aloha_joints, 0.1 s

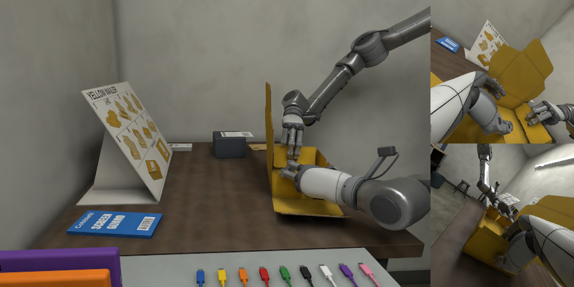R joints 54 40 -98 56 3 43 49, 662 -138 46, 12 38 -92, 8 92 39, 16, tips 16 31 133, 26 62 136, 7 65 136, -11 46 63. L joints 33 37 -73 76 55 25 78, 649 66 77, 4 -98 -18, -100 -4 -4, 58, tips 12 -14 134, 26 -87 136, 7 -88 136, -11 -43 72. Torso joints 857. Base. Camera 773 758 315, 14 -96 -26, -99 -15 1
[0.583, 0.639, -1.283, 1.325, 0.954, 0.435, 1.364, 0.56, 0.012, -0.014, 0.134, 0.026, -0.087, 0.136, 0.007, -0.088, 0.136, -0.011, -0.043, 0.072, 0.947, 0.707, -1.705, 0.970, 0.046, 0.754, 0.859, 0.15, 0.016, 0.031, 0.133, 0.026, 0.062, 0.136, 0.007, 0.065, 0.136, -0.011, 0.046, 0.063, 0.857, 0.000, 0.000, 0.000]

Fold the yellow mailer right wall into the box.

[0.585, 0.633, -1.295, 1.308, 0.956, 0.446, 1.377, 0.58, 0.012, -0.012, 0.134, 0.025, -0.087, 0.136, 0.005, -0.088, 0.136, -0.010, -0.043, 0.072, 0.953, 0.709, -1.721, 0.974, 0.031, 0.721, 0.869, 0.00, 0.016, 0.050, 0.127, 0.024, 0.050, 0.131, 0.006, 0.052, 0.130, -0.011, 0.046, 0.061, 0.856, 0.000, 0.000, 0.000]
